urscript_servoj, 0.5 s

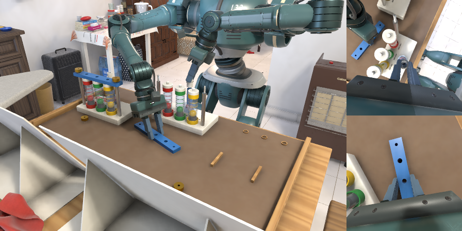R joints 85 21 -104 79 -85 55 -19, 532 -17 29, 10 33 -94, 96 -26 1, 31. L joints 106 31 -99 124 -84 62 14, 347 5 173, 7 -34 -94, -98 -20 -1, 17. Torso joints 362. Base. Camera 1152 466 526, -73 -49 -48, -55 83 0
servoj([1.4875, 0.3626, -1.8100, 1.3759, -1.4912, 0.9582, -0.3262]) # right
rq_move(182) # right
servoj([1.8482, 0.5420, -1.7364, 2.1613, -1.4737, 1.0834, 0.2439]) # left
rq_move(217) # left
set_torso([0.362])
set_base([0.000, 0.000, 0.0000])

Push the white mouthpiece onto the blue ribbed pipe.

servoj([1.4860, 0.3620, -1.8086, 1.3711, -1.4882, 0.9588, -0.3315]) # right
rq_move(253) # right
servoj([1.7690, 0.5333, -1.7295, 2.0914, -1.4138, 1.0930, -0.1079]) # left
rq_move(254) # left
set_base([0.000, 0.000, 0.0004])
